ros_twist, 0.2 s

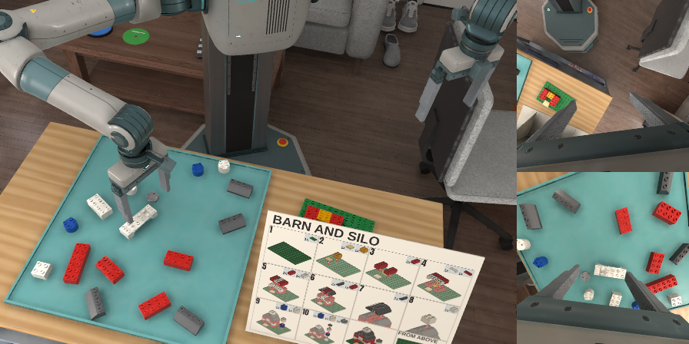R 525 -381 93, 0 0 -100, 59 -81 0, 109. L 549 329 288, 0 0 -100, -15 99 0, 128. Base. Camera 1213 -349 1064, -58 20 -79, 26 96 6

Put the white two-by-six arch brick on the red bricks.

right_twist: {linear: {x: 0.003, y: -0.066, z: -0.090}, angular: {x: 0.00, y: 0.00, z: 0.00}}
right_gripper: {position: 0.109}
left_twist: {linear: {x: 0.000, y: 0.000, z: 0.000}, angular: {x: 0.00, y: 0.00, z: 0.00}}
left_gripper: {position: 0.128}
cmd_vel: {linear: {x: 0.000, y: 0.000}, angular: {z: 0.00}}
